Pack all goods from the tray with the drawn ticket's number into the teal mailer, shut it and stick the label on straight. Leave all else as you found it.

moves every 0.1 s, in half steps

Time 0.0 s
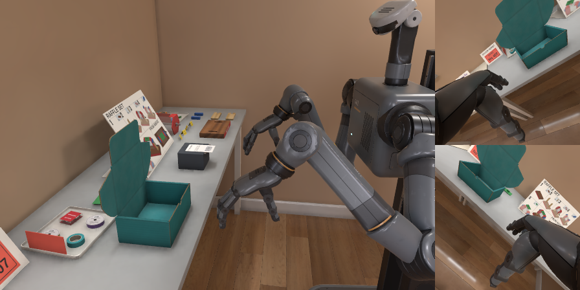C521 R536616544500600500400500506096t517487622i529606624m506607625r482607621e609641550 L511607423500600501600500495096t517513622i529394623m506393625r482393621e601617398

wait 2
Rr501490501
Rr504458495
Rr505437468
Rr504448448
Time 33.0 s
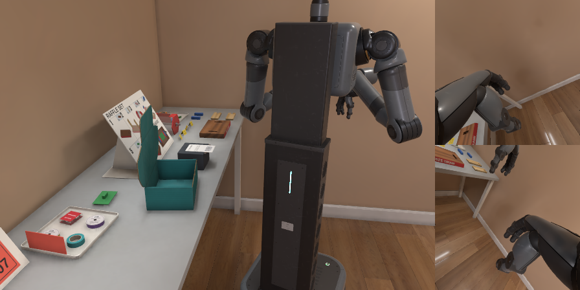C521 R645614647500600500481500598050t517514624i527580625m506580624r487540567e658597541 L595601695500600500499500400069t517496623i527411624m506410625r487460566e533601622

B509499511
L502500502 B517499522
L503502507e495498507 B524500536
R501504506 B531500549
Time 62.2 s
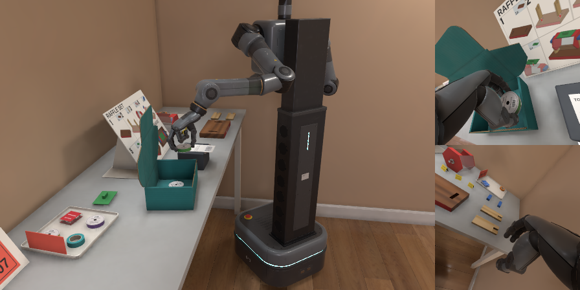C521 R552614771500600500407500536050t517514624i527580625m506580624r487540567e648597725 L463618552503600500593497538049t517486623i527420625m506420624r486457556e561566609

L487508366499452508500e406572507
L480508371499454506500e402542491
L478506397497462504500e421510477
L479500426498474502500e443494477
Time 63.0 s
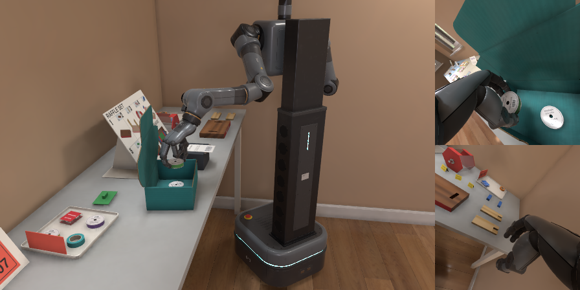C521 R552614771500600500407500536050t517514624i527580625m506580624r487540567e648597725 L459620525499600500574501567049t517486623i527420625m506420624r486457556e538573605

hold
hold
L498522500
L498544500t500487498
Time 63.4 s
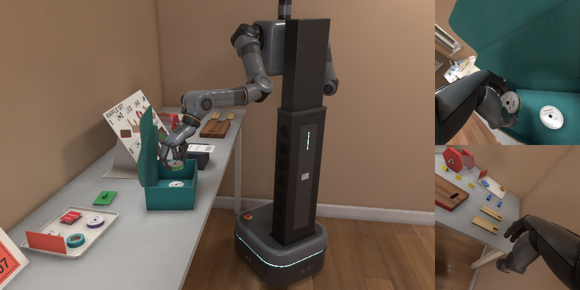C521 R552614771500600500407500536050t517514624i527580625m506580624r487540567e648597725 L459623525499600500574500567049t517486623i527420625m506420624r486457556e538574606

L496568497500500498500
L495584495
L496582497
L498572498
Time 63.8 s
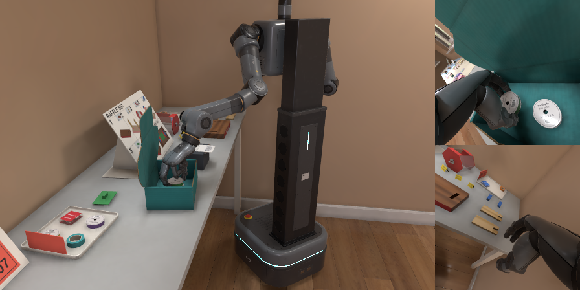C521 R551614771500600500407500536050t517514624i527580625m506580624r487540567e648597725 L458640524500600500574499567049t516486623i527421625m506420624r486457556e533577607

L500558500
L500542500t501490499i500505499m500505499
L500524500t500497500i500502500m500502500
L500510498t500501500i500499500m500499500
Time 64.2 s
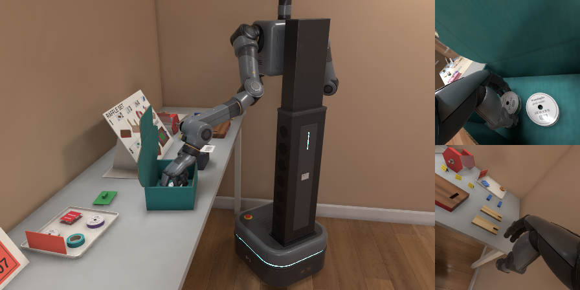C521 R551614771500600500407500536050t517514624i527580625m506580624r487540567e648597725 L458648524500600500574500567050t515487623i527420624m506420625r486457556e529578608

L500498500t500501500i500499500
L502488500t500501500i500498500m500498500
L504466501t500502500i500497500m500497500
L504442503t500506500i501494500m500494500r500501502
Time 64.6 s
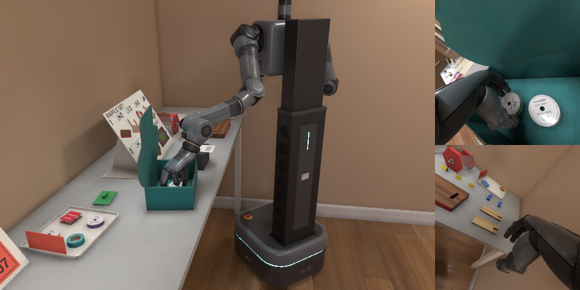C521 R551614771500600500407500536050t517514624i527580625m506580624r487540567e648597725 L458643524500600500574500567055t515489623i527417625m506417625r486457556e531578608

L505416507t501509500i501492500m500492500r500501505
L506404513500502500500t501507500m500494500r500501505
L510414538500512498500r500501505
L514434567500524498500r500501505e558500517
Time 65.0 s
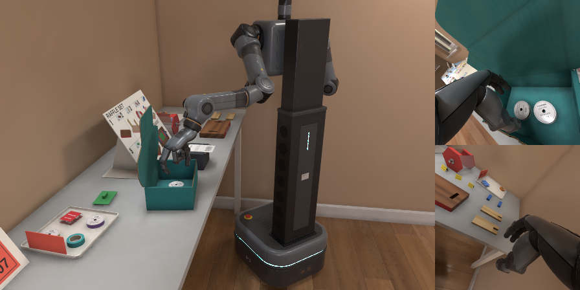C521 R551614771500600500407500536050t517514624i527580625m506580624r487540567e648597725 L460625530501600499578500562070t516497623i527410625m506410625r487459562e540575607

L517460600499534496500r500501505
L517476624499542494500
L513482636500548490500
L506482639500550488500
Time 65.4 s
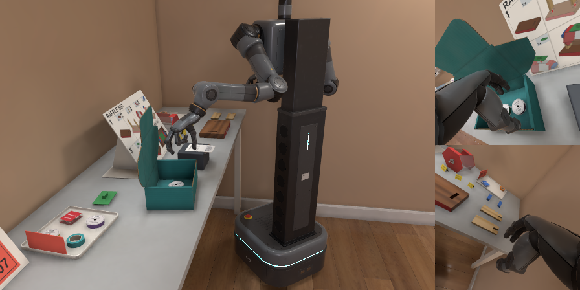C521 R552614771500600500407500536050t517514624i527580625m506580624r487540567e648597725 L463618555505600496594497535070t516497623i528410625m506410625r487459566e554576615

L497482635502548486500e544474505
L491482634505548483500e543440472
L485482635505548483500e527416448
L479482632507548483500e497460465
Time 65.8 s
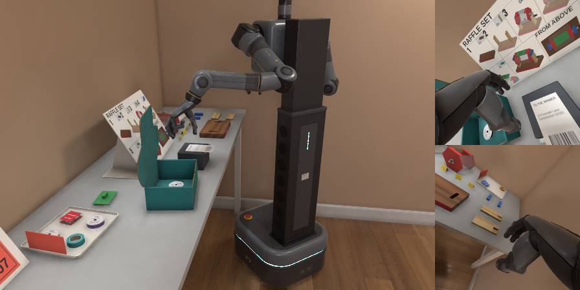C521 R552614771500600500407500536050t517514624i527580625m506580624r487540567e648597725 L461613584514599493599486500070t516497623i528410625m506410625r487459566e563566611

L471480631507548483500e458528495
L463480630507548483500e433566512
L457480629508548485500e425550500
L455480629510548487500e422524482
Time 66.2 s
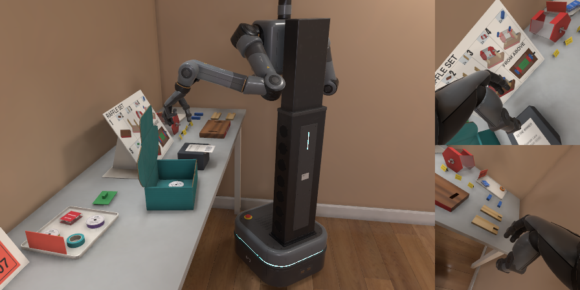C521 R551614771500600500407500536050t517514624i527580625m506580624r487540567e648597725 L453608611522597492591476465070t516497623i528410625m506410625r487459567e552574611

L456482627510546489500
L458484625511546492500
L461488628511546494500
L463492628511542498500
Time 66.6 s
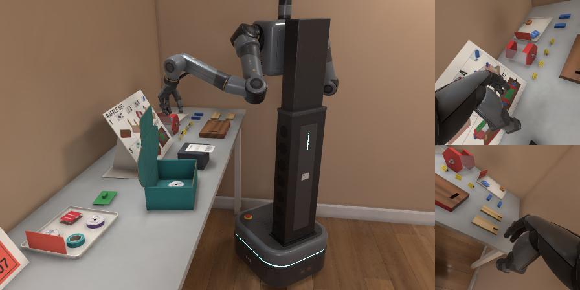C521 R551614771500600500407500536050t517514624i527580625m506580624r487540567e648597725 L444605639524597491572475435070t516497623i528410625m506410625r487459567e534576606

L469494629510530504500
L477494630507518507500
L483494631505508509500
L483496631502502511500e446528536
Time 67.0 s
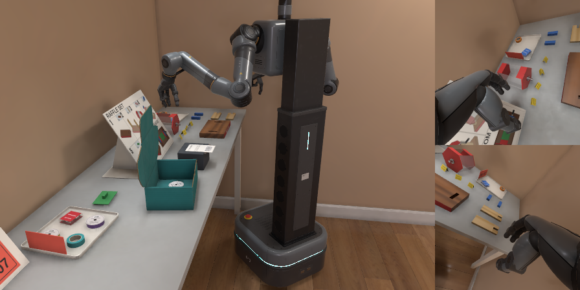C521 R552614771500600500407500536050t517514624i527580625m506580624r487540567e648597725 L439603667519598491564481426070t516497623i528410625m506410625r487459567e519580610

L483496631502500514500
L481496631504500515500
L479498630504500515500
L478500628503500517500
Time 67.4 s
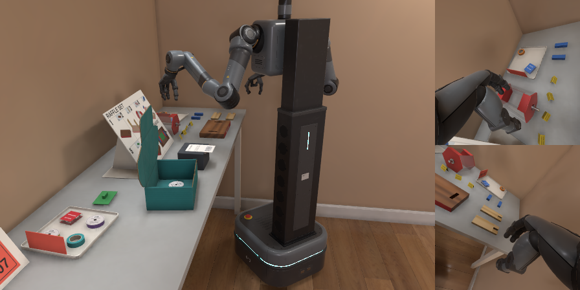C521 R551614771500600500407500536050t517514624i527580625m506580624r487540567e648597725 L434603696508599492566488426070t516497623i528410625m506410625r487459567e505585620

L475508630503500517500
L476518626502500514500
L479534622502500514500
L481552617502500512500t501497500i500502500m500502500
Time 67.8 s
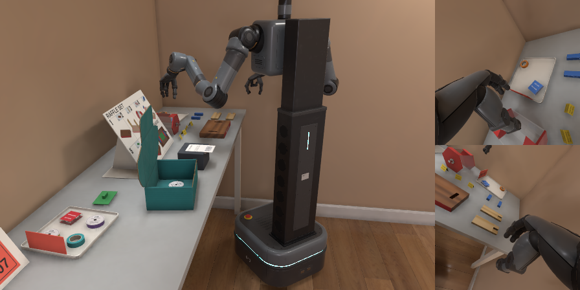C521 R551614771500600500407500536050t517514624i527580625m506580624r487540567e648597725 L429608723498600492567496426070t516497623i528410625m506410625r487459567e492588635

L487572607502500511500t501494500i500503500
L491584596503500509500t500498500i500502500
L494578574m500501500
L498558550
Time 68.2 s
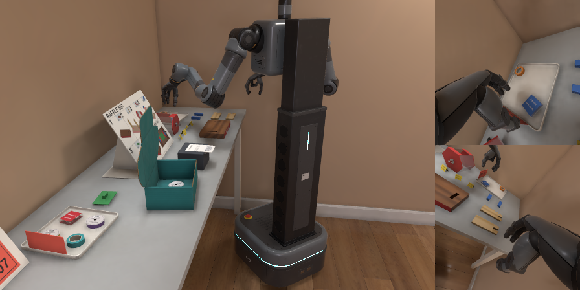C521 R551614771500600500407500536050t517514624i527580625m506580624r487540567e648597725 L427623742493599493567499425065t517494623i527412624m506412625r487459567e489592649

L500532524
L501512506
hold
hold
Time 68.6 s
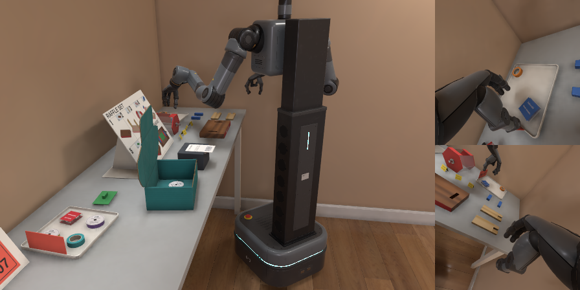C521 R551614771500600500407500536050t517514624i527580625m506580624r487540567e648597725 L427626744493600493567500425065t517494623i527412624m506412625r487459567e490593651

hold
hold
L502526502500494502500t500498500i500501500
L504554503500488502500t500494500i500503500m500503499r500500499
L504574503500488500500t500497500m500502500r500501500
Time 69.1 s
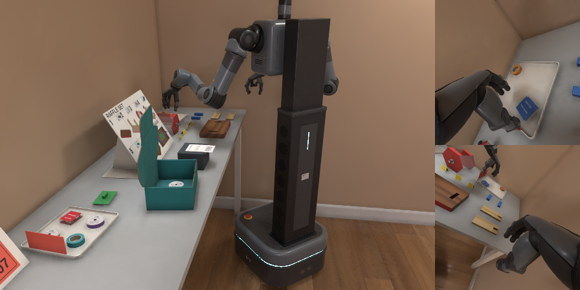C521 R551614771500600500407500536050t517514624i527580625m506580624r487540567e648597725 L427632744493599493570500429063t517492623i527413624m506413624r487459566e492594652

L502578502500490500500t500496500i500503500m500502500
L502566502t500501500i500501500r500500501
L502546502t500498500i500503500m500503500
L500528500t500497500i500502500m500501500
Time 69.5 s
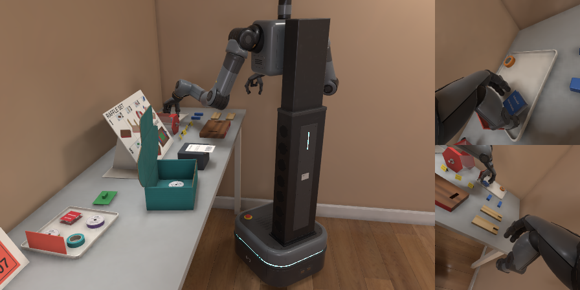C521 R551614771500600500407500536050t517514624i527580625m506580624r487540567e648597725 L428646745493599492573500432058t517490623i527416624m506415624r487460567e496596654

L498512498t500493500i500504500m500503500r500500498
Lt500497500i500503500m500504500r500500499
Lt500498500m500502500
L500500500t501493500i500504500m500504500r500500499
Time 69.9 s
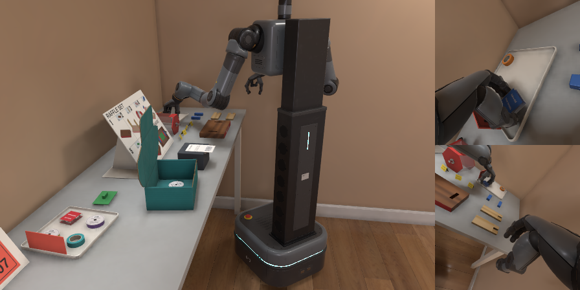C521 R551614771500600500407500536050t517514624i527580625m506580624r487540567e648597725 L428647745493599492573500432049t517485623i527420624m506419624r487460566e496596654

Lt500498500m500504500r500500501
Lt500498500i500502500m500502500
Lt500494499i500504499m500502499r500500499
Lt501488498i500506499m500504499r500500497
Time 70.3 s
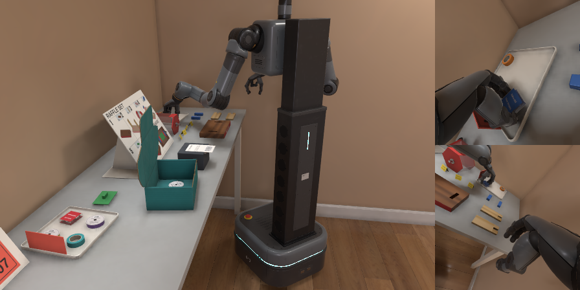C521 R551614771500600500407500536050t517514624i527580625m506580624r487540567e648597725 L428647745493599492573500432046t517484623i526421624m506422624r487460566e496596654

hold
Lt501488498i499508499m500506499r500500497
Lr500500497
L500498500
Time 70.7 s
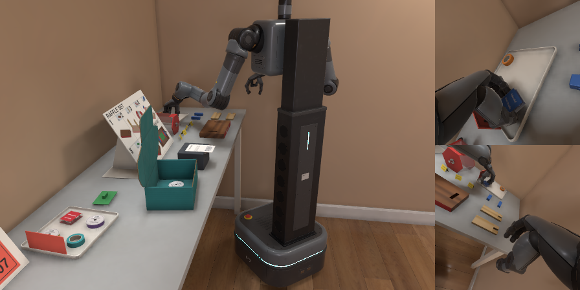C521 R551614771500600500407500536050t517514624i527580625m506580624r487540567e648597725 L428647745493599492573500432043t516482623i526421624m506423624r487460562e496596654

L500496500r500500497
L500484500
L500466500
L501442496r500499498
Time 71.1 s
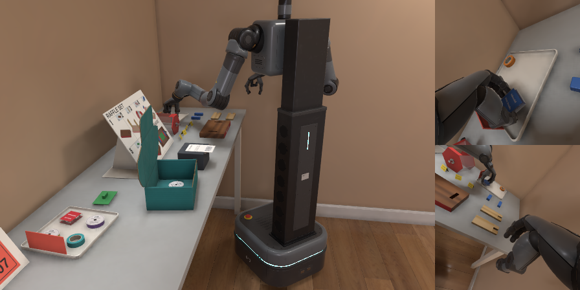C521 R551614771500600500407500536050t517514624i527580625m506580624r487540567e648597725 L428644745493599492573500432043t516482623i526422624m506423624r487460559e496596654

L502420490
L502402474
L501392454t502488498r500499499
L503394430499500496500
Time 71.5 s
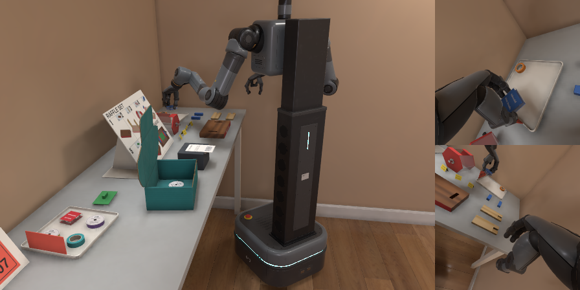C521 R551614771500600500407500536050t517514624i527580625m506580624r487540567e648597725 L428624739493599493573500432043t516482623i526422624m506423624r487459558e493594649

L508404414499500494500
L510418398500500490500
L514436389498500488500
L519456380496500485500
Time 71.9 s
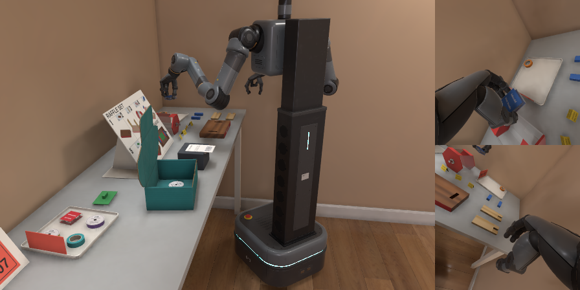C521 R551614771500600500407500536050t517514624i527580625m506580624r487540567e648597725 L430606718499600493573496432043t517482623i526422624m506423624r487458557e496590636

L522476376497500483500
L523490368497500481500
L523498368497500481500
L521504370499500484500
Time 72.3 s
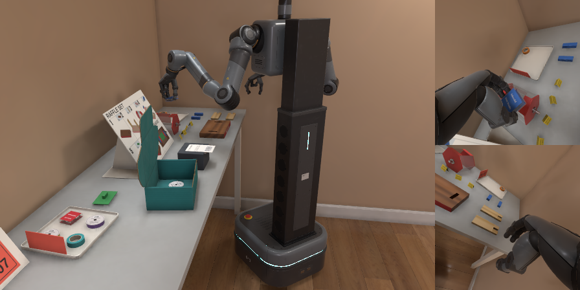C521 R551614771500600500407500536050t517514624i527580625m506580624r487540567e648597725 L435603691511599492572486432043t517482623i526422624m506423624r487458557e507587622

L519506367499500484500
L517504369496498485500
L517504367496496487500
L519504369493486491500
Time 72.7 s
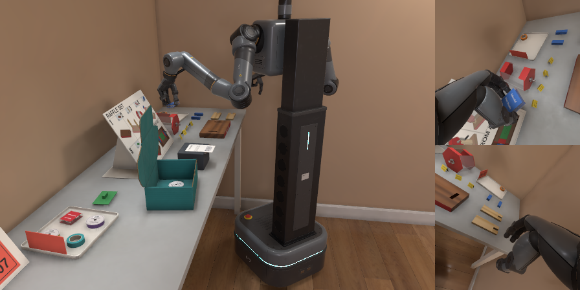C521 R551614771500600500407500536050t517514624i527580625m506580624r487540567e648597725 L439604662521597491571479433043t517482623i526422624m506423624r487458557e521582612

L521504370490474496500
L527506371488464500500
L532508373487458504500
L538510374487454506500
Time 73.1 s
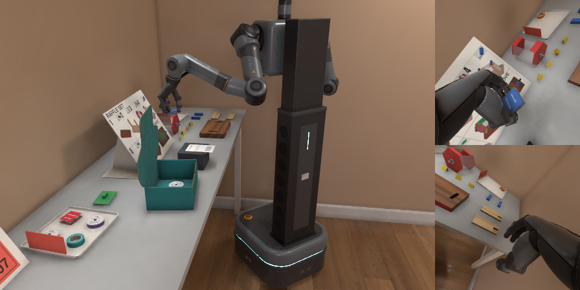C521 R551614771500600500407500536050t517514624i527580625m506580624r487540567e648597725 L445605634524597490585474454043t517482623i526422624m506423624r487458557e537578609

L540512377486454510500
L542514377486454512500
L544518377488454514500e581482525
L544522377491454517500e582454507
